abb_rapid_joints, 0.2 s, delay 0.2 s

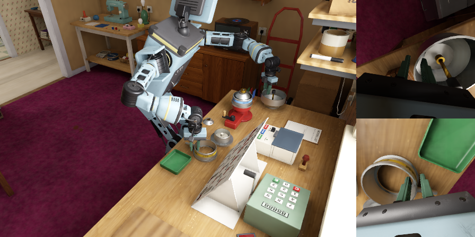R joints 129 83 -120 107 86 -71 90, 408 -483 799, -1 1 -100, -91 -42 1, 22. L joints 116 26 -100 64 93 -79 84, 637 209 829, 0 0 -100, 73 -69 0, 26. Torso joints 384. Base. Camera 790 -1383 1687, -38 72 -58, 90 44 -3
T_ROB_R: MoveAbsJ [128.9,83.1,-120.2,107.5,85.7,-70.9,90.1], vmax, fine, tool0;
T_ROB_R: g_MoveTo 22.4;
T_ROB_L: MoveAbsJ [116.0,25.7,-100.1,63.5,93.0,-78.8,84.3], vmax, fine, tool0;
T_ROB_L: g_MoveTo 25.9;
Set_torso [384.0];
Set_base [0.0,0.0,0.0];

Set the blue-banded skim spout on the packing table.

T_ROB_R: MoveAbsJ [133.0,83.6,-114.2,111.4,88.4,-80.5,83.8], vmax, fine, tool0;
T_ROB_R: g_MoveTo 40.4;
T_ROB_L: MoveAbsJ [115.9,25.7,-100.1,63.4,93.0,-78.8,84.2], vmax, fine, tool0;
Set_base [-0.1,-0.1,0.0];
